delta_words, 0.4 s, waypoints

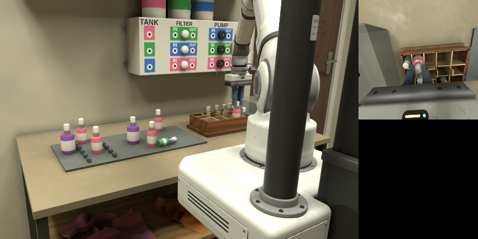R 249 264 1250, 1 100 0, -86 1 -50, 17. Base. Camera 382, 0 26 96, 100 -2 0

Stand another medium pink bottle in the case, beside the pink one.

R down 18 close 17 B500500500
